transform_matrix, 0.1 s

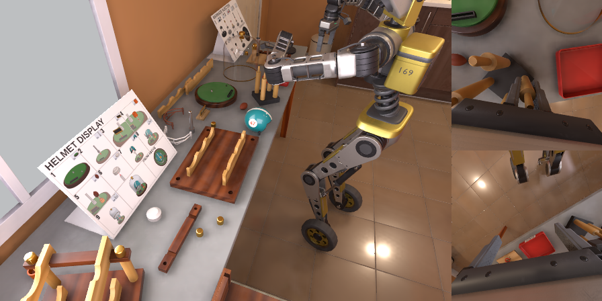R 330 -130 250, 0 0 -100, 0 100 0, 110. L 500 59 105, 26 -1 -97, -1 -100 1, 23. Base. Camera -191 1199 785, 49 -56 -67, -75 -66 0
right matrix: -1.000 0.000 0.000 0.330 0.000 1.000 0.000 -0.130 0.000 0.000 -1.000 0.250; gripper: 0.110
left matrix: 0.966 -0.007 0.258 0.500 -0.005 -1.000 -0.007 0.059 0.258 0.005 -0.966 0.105; gripper: 0.023
base: 0.000 0.000 0.000

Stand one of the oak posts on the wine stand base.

right matrix: -1.000 0.000 0.000 0.331 0.000 1.000 0.000 -0.130 0.000 0.000 -1.000 0.250
left matrix: 0.966 -0.006 0.258 0.500 -0.005 -1.000 -0.006 0.058 0.258 0.005 -0.966 0.121; gripper: 0.000
